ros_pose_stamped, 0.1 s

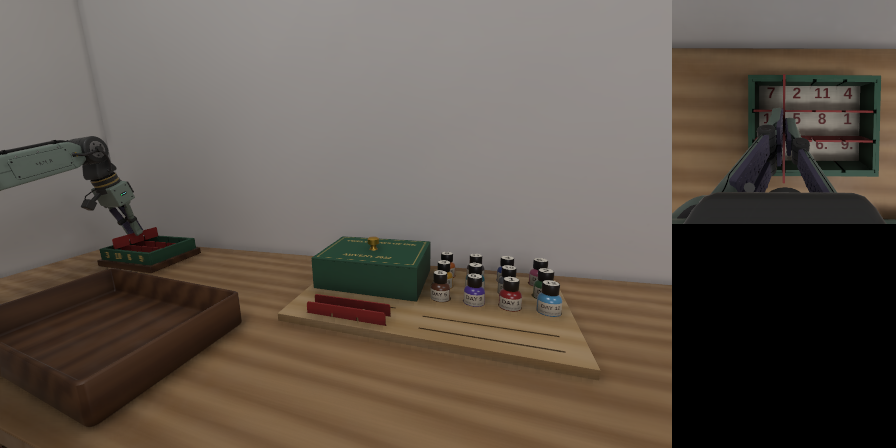R 853 356 91, 34 -3 -94, -9 -100 0, 2. Base. Camera 143 -510 293, 92 31 -23, 31 -95 -6
pose: {position: {x: 0.8528, y: 0.3560, z: 0.0915}, orientation: {x: 0.984, y: -0.043, z: 0.173, w: 0.007}}
gripper: {position: 0.0022}
base: {forward: 0.0000, left: 0.0000, turn_left: 0.000}

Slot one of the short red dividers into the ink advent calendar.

pose: {position: {x: 0.8526, y: 0.3560, z: 0.0853}, orientation: {x: 0.984, y: -0.043, z: 0.173, w: 0.007}}
gripper: {position: 0.0000}
base: {forward: 0.0001, left: 0.0000, turn_left: 0.000}
